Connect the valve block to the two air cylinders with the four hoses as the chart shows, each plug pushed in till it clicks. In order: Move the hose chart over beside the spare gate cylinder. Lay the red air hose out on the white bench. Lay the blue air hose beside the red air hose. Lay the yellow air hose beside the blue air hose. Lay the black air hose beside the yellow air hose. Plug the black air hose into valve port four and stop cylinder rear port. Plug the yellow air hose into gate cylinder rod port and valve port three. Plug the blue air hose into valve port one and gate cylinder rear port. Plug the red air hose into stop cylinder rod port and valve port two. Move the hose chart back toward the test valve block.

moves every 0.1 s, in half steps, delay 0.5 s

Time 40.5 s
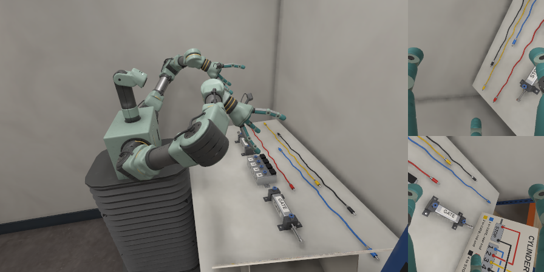C529 R546594421574565483512463408142t500418646i571541647m429541646e492563361 L532576530583555496468542415142t500582647i571459647m429459647e444562587

R533566522507530509500t500505500i490494500m510494500e536516563 L530586550493450507500t500495500i490505500m510505500
R535566523507530509500t500506500i490494500m510494500e536520563 L532588552493450507500t500494500i490506500m510506500
R535566523507530509500t500507500i490494500m510494500 L533588555493450507500t500493500i489506500m511506500
R537566523507530507500t500508500i490494500m510494498 L534588553493452507500t500492500i490506500m510506500
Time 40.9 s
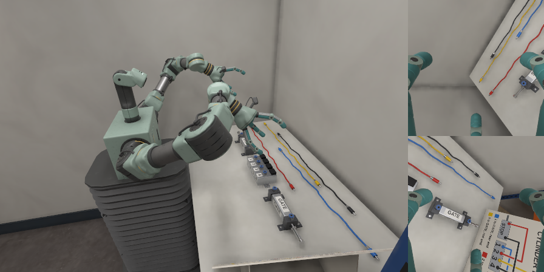C529 R550603424570568476501465406119t500432647i559534647m442533647e497563370 L536585536581558511485538409121t500568647i560466647m440466647e448562585

R535566523507530507500t500509500i490494496m510494494 L534588553493452507500t500492500i490506498m510506498
R535568523507528507500t500509500i490494493m510494491 L534590553495452509500t500492500i490506493m510506493
R536568521507528507500t500509500i490494489m512493488e532542563 L533590555495450509500t500492500i490506490m510506490
R536566521507528507500t500510497i489494489m510494491e530540564 L535588555495450507500t500492500i489506488m511506488
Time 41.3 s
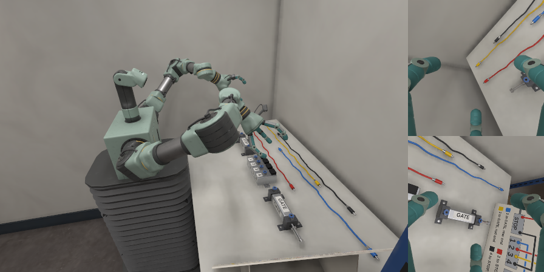C529 R556614427562572468488468406096t500439647i547527647m454526647e502565379 L541598544573562529508534406099t500561647i548472647m452472647e455564582

R536566521507530507500t500512492i490494492m510495495 L534590553493450507500t500488494i490506492m510506492
R535566523507530507500t500512489i490495496m508495498 L535588555493452507500t500488490i490506495m510506495
R535566523507530507500t500512489i492496499m505497500 L534590553493452507500t500488488i492505499m508505499
R535566523507528509500t500510493i495497500m504498500 L535590555493452507500t500488491
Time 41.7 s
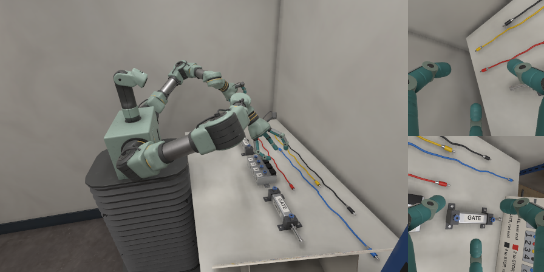C529 R561623430554575462476471408073t500448647i536521644m466520641e507570386 L545611552562566542528532409076t500553647i537479645m463479645e461566579

R536566521507528509500t500508496m502499500 L535590555493452507500t500491495
R536566519507528507500t500506499 L535588555493452507500t500493498
R535564512507530507500t500505500 L536586553493452507500t500495499
R535562506507530507500t500499501 L536584549493452507500t500495500
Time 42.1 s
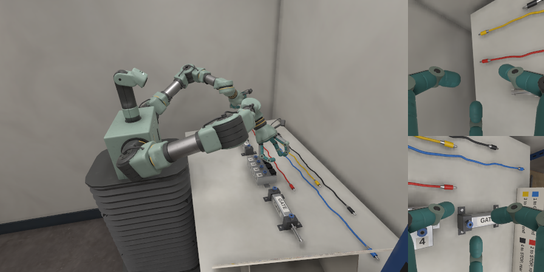C529 R567634434544579457462473412045t500463640i524514633m477513633e511576396 L551625561546570554550531419048t500539642i525486633m475486633e471572575

R534560500507528507500t500503500 L537580543495454505500t500502500i497502498m503502498
R533556494505526507500 L536576535495458505500t500498500i500500499m500500499
R527550491 L531566526498470504500
R521540491502510502500 L526554519
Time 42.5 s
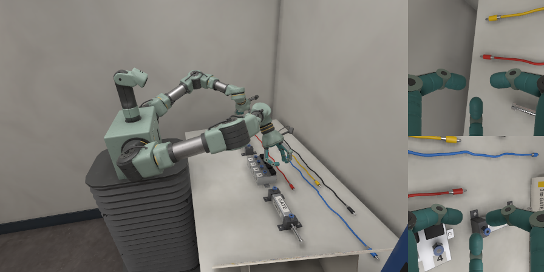C529 R573646437532583453449474418031t500474633i519511633m481511633e515587408 L557642571525575562570530435031t500527633i519489633m481489633e482583568

R511526491 L515534512
L505516507
hold
R496498498
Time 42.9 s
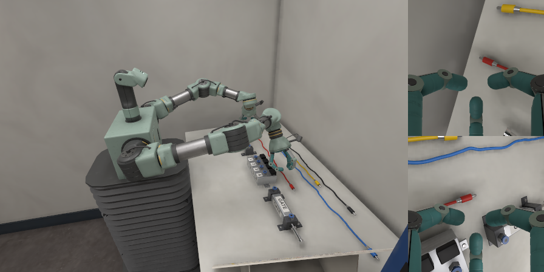C529 R578655438522585452439474425029t500476633i519511633m481511633e516594415 L562653578509577563581531451028t500525633i518490632m482490632e490592560

hold
hold
R501514490 L499510508
R504528482502502498500 L500524516
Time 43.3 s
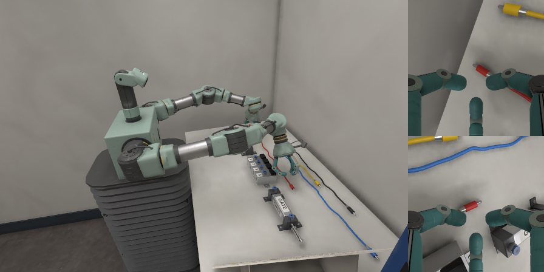C529 R581660437519586452436473428028t500478633i519511633m481511633e516599420 L565661581503578563584532457028t500522633i519489632m481489632e494599554

R507546473 L501540526
R510554471 L500548530
R507556473500502498500 L500550528498500500500
R505552478 L499548522
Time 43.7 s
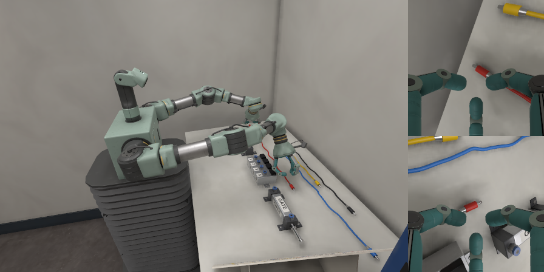C529 R581661437519586452436474428028t500478633i519511633m481511633e516600420 L565661581503577563584532457028t500522633i519489632m481489632e494600554

R500544486 L496540514
R499534490 L495532507
R497520494
R497510496 L494512501
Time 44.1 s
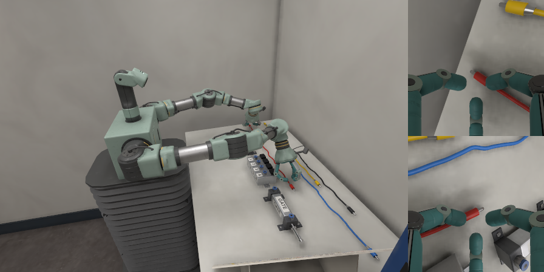C529 R583667434519586452435475428028t500478633i519511633m481511633e516604418 L566667585503577563584532457028t500522633i519489632m481489632e495604554

L494510501m500500501
R496508498500500502500t500503501i496498500m503498501 L494510501502500502500t500497501i497502501m503502501
Rt500504501 Lt500496501i496502501
Ri495497500m503497501 Lt500496500i496502500m504503500
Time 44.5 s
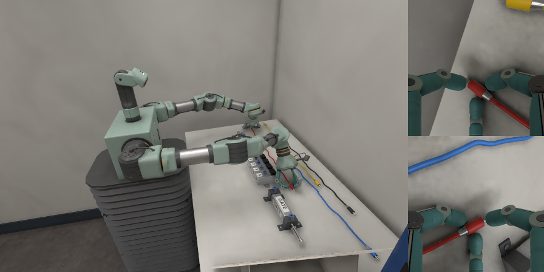C529 R584674432519586452434475429028t500478633i519511633m482511632e516609418 L566673587504578562584531456027t500521632i519489632m481489632e495609553

Rt500504500i495497499m504497500 Lt500496500i495502500m504503500
Rt500504500i495497500m504497500 Lt500496500i495503499m504503500
Ri495497500m504497500 Lm504503500
Rt500499500i498499499m501498499 Lt500499501i496503500m501502500
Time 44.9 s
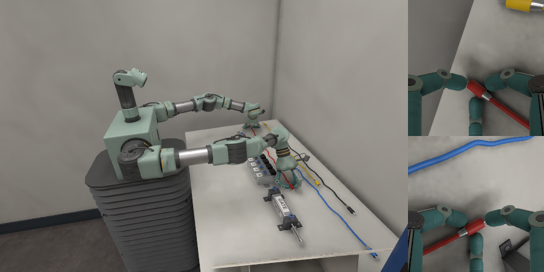C529 R584675432520586453434476429024t500480632i518510633m483510632e516610418 L566674587504578562585530456025t500520632i518490633m483489633e495610553

Rt500501498i495498497m503497497 Lt500502500i496502500m499501499
Ri495498496 L494506501t500502500i496502500m499501499
Lt500498499i498501499m503503498
Rt500502499m504498498 Lt500496498i496501497m505504497
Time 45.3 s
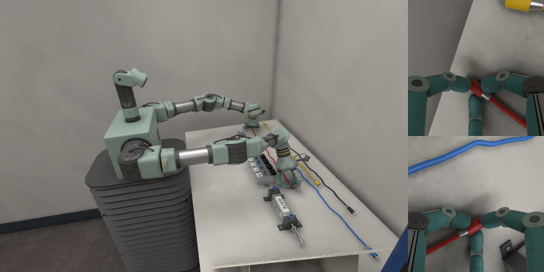C529 R584675432519586453434475429015t500484633i514507633m487508633e516610419 L566674587504578562585530456014t500515632i513493633m487491633e495610553

Rt500503499i494498497
R496502500t500503498i493498496m505497497 Lm505504497
R494496499t500504498i492497496m506496496 L494498499t500496498i497502498m506505496
R494488501 L492490497
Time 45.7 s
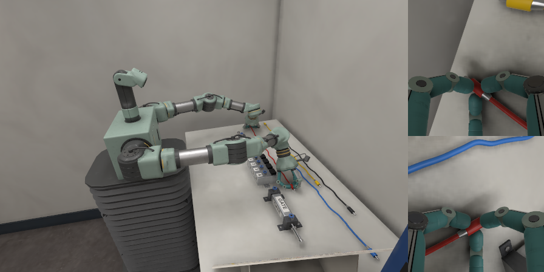C529 R584675431519586452434475429015t500484632i514507632m488508632e516610419 L566674588504578563585531456013t500516632i511494632m487492632e495610553

R491478505 L493480493t500495497i497502499m507506495
R489466507i493498496 L491468489
R486454512t500501500i495500497m505498497 L492454483t500496498i501500501m505505496
R484450514 L489448476i501500502m504506496
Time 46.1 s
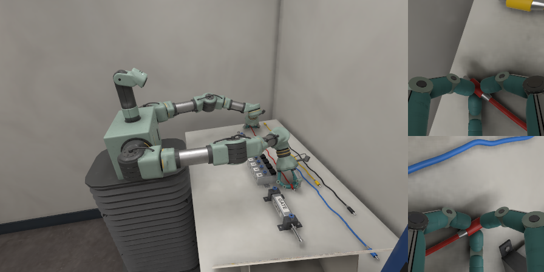C529 R584675431519586452434475429014t500484631i513506632m488508632e516610419 L566674588504578563585531456010t500515632i509495630m488491632e495610552

R486460512 L490458481
R489476507 L494474487
hold
hold
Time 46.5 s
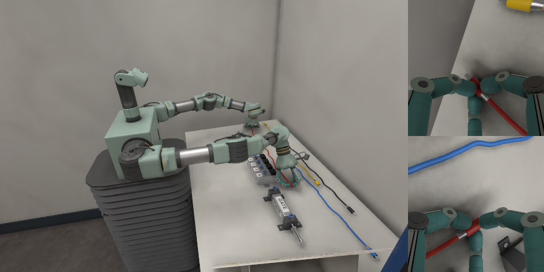C529 R583671433519586452435475429013t500485631i512506632m487507632e517607418 L566671587503578563584531456009t500515632i508496630m489491633e495607554

hold
hold
hold
hold
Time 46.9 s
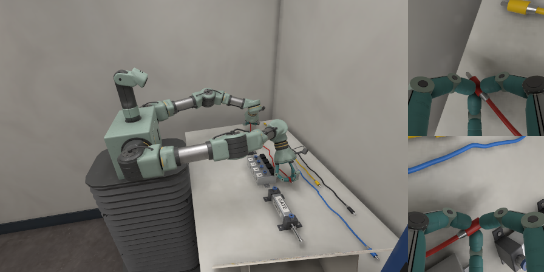C529 R582667434519586452435475429013t500485632i512506632m487508632e516603418 L565666585504578563584531456010t500515632i509496631m489491633e494603555

L494496497m504507496
L494494497
Rm506498496
hold
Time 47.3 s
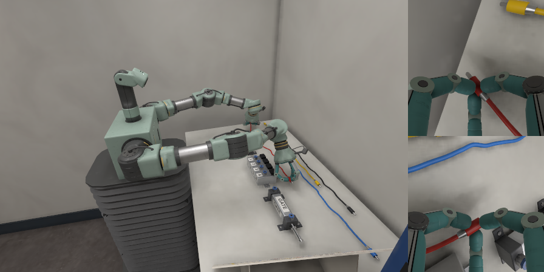C529 R582667434519586452435475429013t500485632i512507632m487508632e516603418 L565666584503578563584531456010t500515632i509496631m489491633e494603554

hold
hold
R492468497500504500500 L493468493500498500500
R488436499498508500500 L490436487500494500500t500495497i500499501
R482396500496512500500 L484396482500490500500
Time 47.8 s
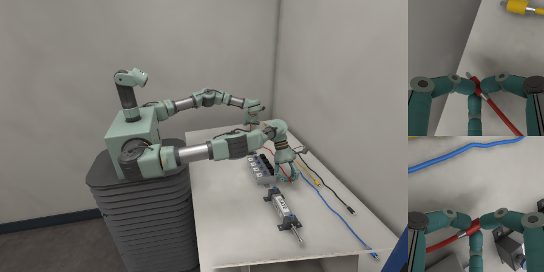C529 R582667434519586452435475429013t500485632i512507632m487508632e516603418 L565666584503578563584531456010t500515632i509496631m489491633e494603555

R474372499496514500500t500501499 L477374477500488500500
R459368491494518499500e487424504 L460370469500486500500
R442378479494520499500i496499498 L441382458498484500500
R414414461494520499500i499500500 L412416449498484500500
R392448444494520499500m504496497 L387450439498484500500t500494496i500501500m505507495e456440547
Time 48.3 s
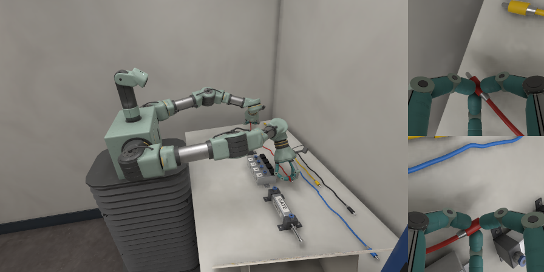C529 R582664434518586452434474430013t500485632i512507632m487508632e516601418 L565663584503578563585531457010t500515632i509495631m489491633e494601555

R376478432494518499500t500504498 L371476435500484502500i499501499m506508494e451454552
R368492427494518499500t500505497i499499500 L363490432500484502500t500493495i498502498
R368500425496518501500m503495497e481468395 L361498432500484502500
R368508425496518501500t500507497i496496498m504494497 L361506432500484500500t500494496
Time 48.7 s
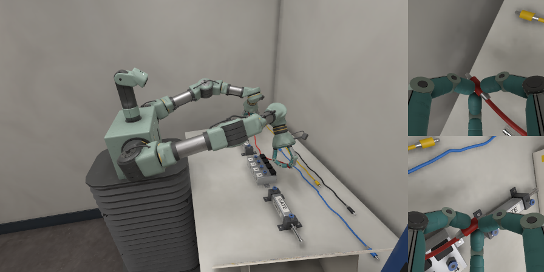C529 R577645434514584448428473436012t500484632i509506630m489508632e515588417 L560645580499578563587531463010t500515633i509495632m488492633e491587556

R370522425496518501500 L365520435500484502500i499501500
R372538427494518501500t500507496 L369534437498484502500
R376554430494518501500e487520426 L373550440498484502500
R381564433494518501500 L376562442498486502500t500493495i500500501m506509493
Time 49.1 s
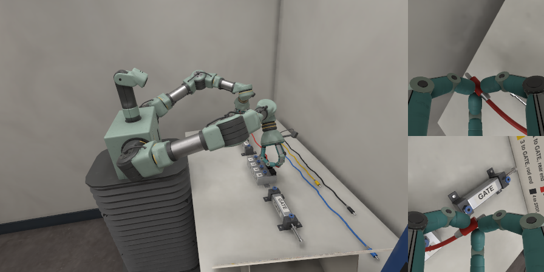C529 R560638425510582444422472444011t500483632i509506630m490508631e513579401 L543638570494578562590531470010t500515633i509495632m488492633e483578564

R383570433496516501500 L378568442500486500500e506544515
R383570435498512502500i498498499m503493497 L378572444
R383572433498508500500 L378570442500492500500
R383570433t500506495i499499499m502493498 L378570442e525562495
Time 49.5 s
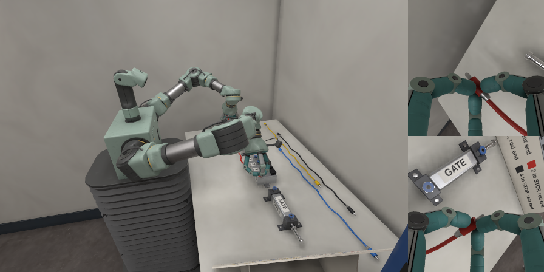C529 R540641414505581442417471452010t500484633i508505630m490508631e509576385 L522641560490578561592530477010t500515633i508496631m488492633e478575570

R387568435t500505496i501500500m501494499 L382568445498498502500e528562489
R395566440e485552446 L389568450t500494496i501499501m505508494
R410564448t500506496m501494498e487548456 L406564460i501500501m506508494
R429562457t500505496m501495497 L425562470m505508494
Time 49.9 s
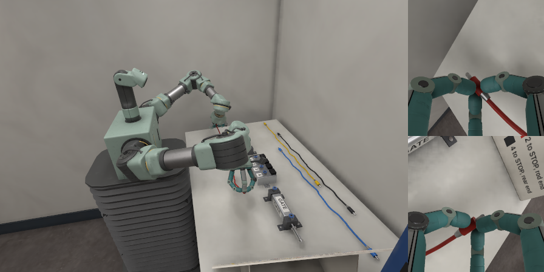C529 R522651403500579439413470460010t500483633i508505630m490508631e507582374 L504651551486579560594530483010t500515632i508496631m488492633e477581573

R452556468t500504498m502496498 L447556485t500495497i501499501m504507495
R471548476t500502499m502497498 L468548496t500497498m503505497
R486530486t500501500m502499499 L484532502t500499499i500499500m501502499
R493516493t500499500m500501500 Lt500501500m499500500
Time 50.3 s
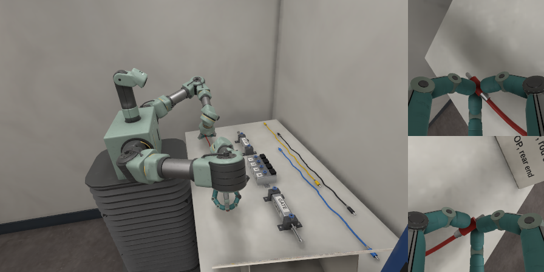C529 R504662393500579439413470462010t500484633i508505630m489508633e505591364 L485662543485579560594530484010t500515632i509496631m488492633e481590572

Rt500497500i502501500m499501500 Lt500502500i502499500m498499500
Rt500496500i504502500m497502500 Lt500504500i503499500m497498500
Rt500495500i505503500m496502500 Lt500505500i505498500m496497500
Rt500495500i508505501m494503499 L498498500t500505500i508495500m495497500
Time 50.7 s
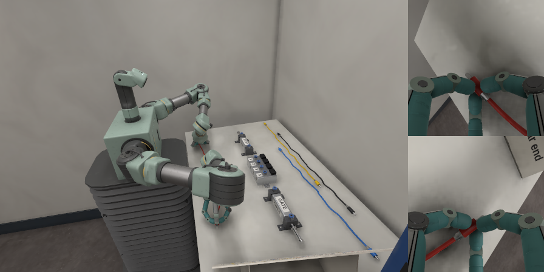C529 R495673387499579439413470462011t500485632i508505630m487508634e504599359 L475672539484579560594531484011t500515633i509495632m488492633e485602570

Rt500495500i507504502m494502499
Rt500496501m495502499 Li505497501
Ri503502502m496501500 Li503498501m498500500
hold
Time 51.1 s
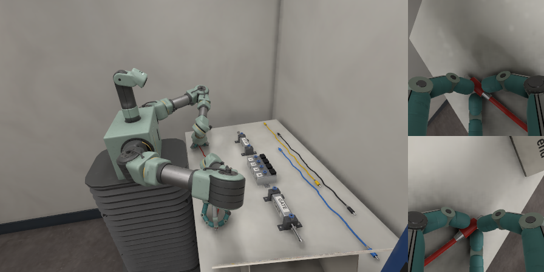C529 R495674386499579439413470462014t500482632i510505630m486509634e504599359 L475674539484579559594531484014t500517633i511494632m487491633e485602570

Rt500498501
Rm499499500
hold
hold
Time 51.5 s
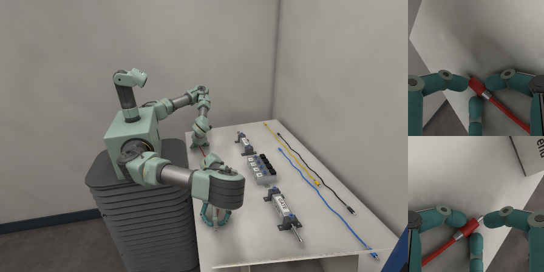C529 R495674386499579439413470462027t500478632i517510631m481511632e504599359 L475674539484579559594531484026t500522632i518490632m482488633e485602570

hold
Rt500498502m500499501
L500502502
Lt500501501
Rm501498500
Rt500499501
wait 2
R504474500498492502500 L504474500502508500500
R512446501496482500500t500499500 L512444500504518500500
R530414506494472499500m500501500 L533412494506526501500
R549394510494468499500t500501499 L552394488508532501500
R565386512492466499500t500502499 L570388485508532499500t500500499
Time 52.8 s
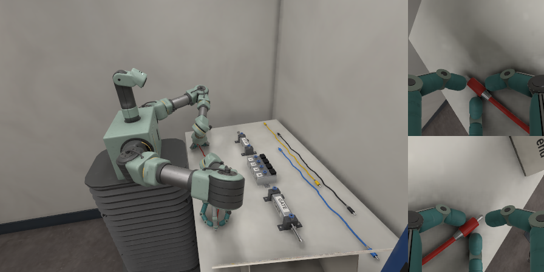C529 R495674386500579439413470462028t500477633i519511633m481510633e504599359 L475674539485579559594530484027t500521632i519489633m481489633e484602570

R577384514492466499500 L581386484508534499500
R581386514492466497500 L585386484506532499500
R583386514494468497500 L587386485506534499500
R583386514494468497500 L587386485506532499500
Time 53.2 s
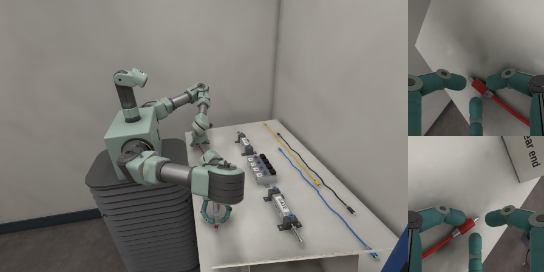C529 R497668387504578438415470456029t500476633i519511633m481510633e503594360 L477668540489578561593531478028t500523633i519489633m481489633e485596569

R583384514494468497500 L587386485506534499500
R583384514494466497500 L587386485506532499500
R583384514492466497500 L587384485506532499500e466422467
R583384514492466497500 L587384485506532499500e466430467
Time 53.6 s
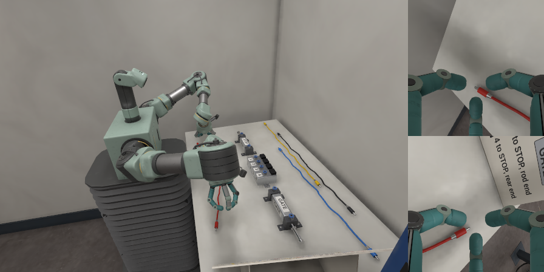C529 R508651389516576437425468443028t500478633i519511633m481511633e500576362 L489651537500576565587532463028t500522632i519489633m481489633e484578563

R581386514492466497500 L587386485508534499500e468438468
R579388514494468497500 L585388484508534499500e470444468
R577390514494468497500 L580392486506532499500
R571398511494472497500 L574400487506528499500
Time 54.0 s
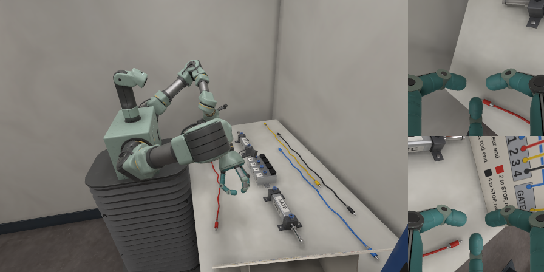C529 R522633391527574439435467431028t500478632i519511633m481511633e493562364 L503633535512574566580533449028t500523632i519489633m481489633e479561557

R563410510496478498500 L566410488504522499500
R551426508496486498500 L554426491
R541442507498492498500 L543442493502508498500
R525462507 L527462495
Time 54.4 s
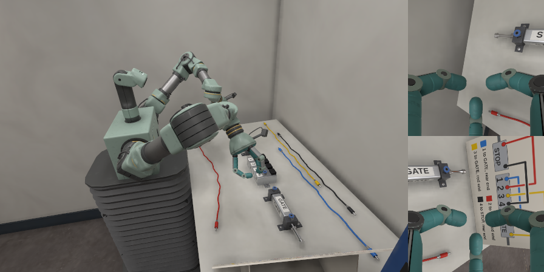C529 R537614393540572443450465421028t500478632i519511633m481511633e485551366 L519614532525571566569535436028t500523632i519489633m481489633e472549551

hold
R502490502
hold
hold
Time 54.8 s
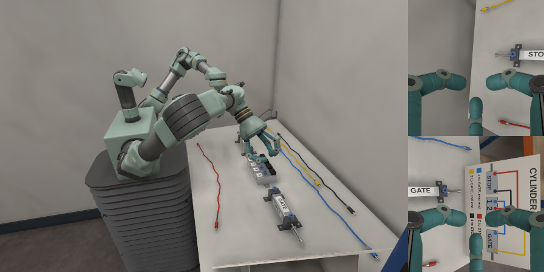C529 R546602395546570446458464417028t500478632i519511633m481511633e483547367 L529602530532570564561536430028t500523632i519489633m481489633e470545548

hold
hold
hold
R498498502
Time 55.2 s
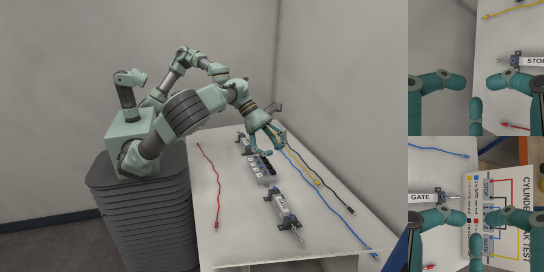C529 R549597395547570446459463416028t500478632i519511633m481511633e483546369 L533597530533569564561537429028t500523632i519489633m481489633e469543546

R500498504
hold
hold
R498498502
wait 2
R498500500 L498500502
R498508500e508518499 L498508502e506516501
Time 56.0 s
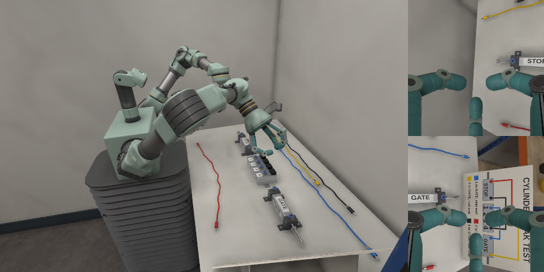C529 R550597396548570446459463416028t500478632i519511633m481511633e483546369 L533597530533569564561537429028t500523632i519489633m481489633e469543546

R498520500e508532499 L498520502e506528501
R498536502e508546501 L498536500e504544500
R498550502e506556501 L498550500e504556500
R496562501e508564501 L496564500e506564501
R496566501e508566501 L496566500e506566501
R496562500e506564501 L496562501e506564501
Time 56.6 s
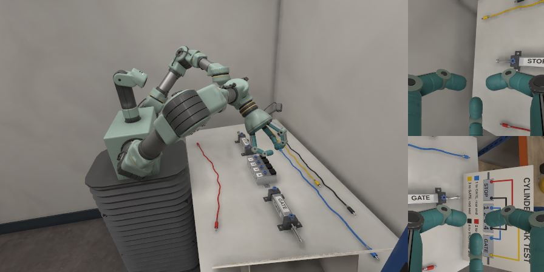C529 R550598396548570446459463416028t500478632i519511633m481511633e483546369 L533598530533569564561536429028t500523632i519489633m481489633e470543546

R498558500e504560502 L498558502e504562500
R498556500e504560502 L498556502e504562500
R498556502e504562502 L498556500e504562499
R498556502e504562502 L498558500e504562499
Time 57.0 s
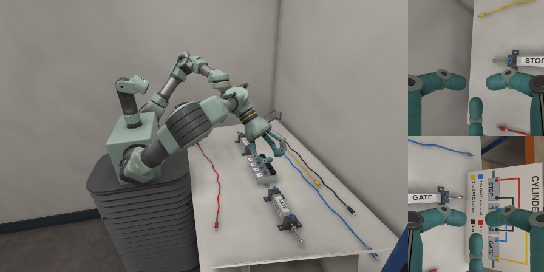C529 R550606396548570446459463416028t500478632i519511633m481511633e484554369 L533606530533569564561537429028t500523632i519489633m481489633e470551546

R498556502e506562503 L498558500e504562499
R498554500e504560502 L498554500e502560500
R498552500e504560502 L496554501e502560500
R498554500e504560502 L498554502e502562500
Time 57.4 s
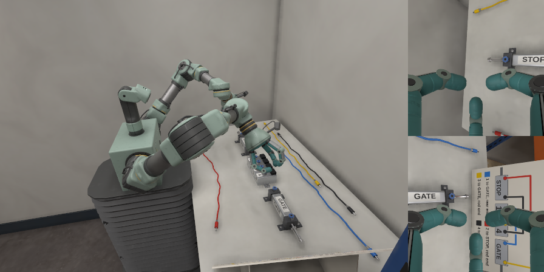C529 R550617396548570446459463416028t500478632i519511633m481511633e484566369 L533617530533569564561537429028t500523632i519489633m481489633e470562546

R498556500e504562502 L498556502e502562500
R496556501e504562502 L498556500e502562498
R498556502e504562502 L498556500e502562498
R498554502e504562502 L498554500e502562498
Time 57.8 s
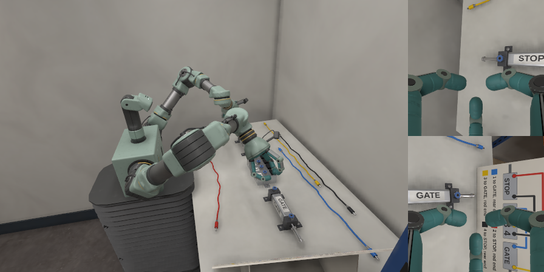C529 R550625396548570446459463416028t500478632i519511633m481511633e484573369 L533625530533569564561537429028t500523632i519489633m481489633e470569546

R498548500e501558504 L498548500e500560498
R498536500e500548504 L498538502e498550498
R496522500
R496508501
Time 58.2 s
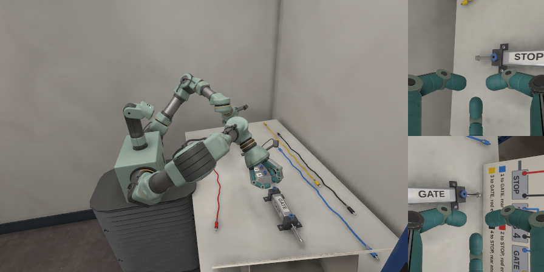C529 R550635396548570446459463416028t500478632i519511633m481511633e484584369 L533635530533569564561537429028t500523632i519489633m481489633e470581546

hold
hold
hold
L498500500
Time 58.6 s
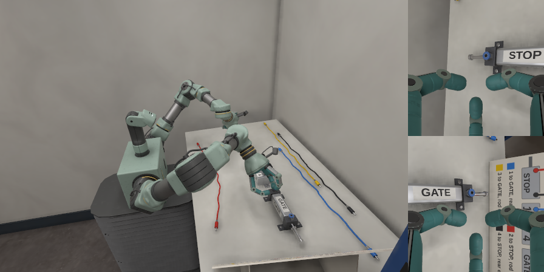C529 R550642396548570446459463416028t500478632i519511633m481511633e484590369 L533642530533569564561537429028t500523632i519489633m481489633e470587546

hold
R498498500
B506500500
B518500500
B532500500
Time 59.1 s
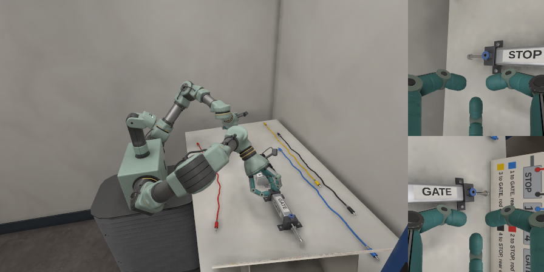C529 R550643396548570446459463416028t500478632i519511633m481511633e483592369 L533642530533569564561537429028t500523632i519489633m481489633e470589546

B541501499
B544501499
B539501499
B528500500
B513500500
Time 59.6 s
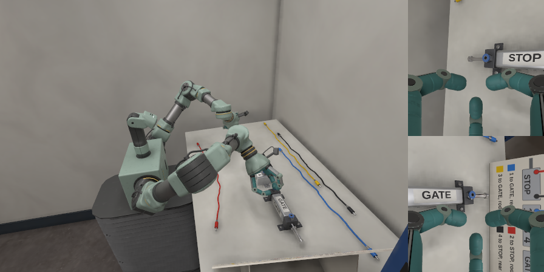C529 R552642396548569446459464416028t500478632i519511633m481511633e486592369 L535641530534569564561536429028t500523632i519489633m481489633e472589546

hold
hold
hold
hold
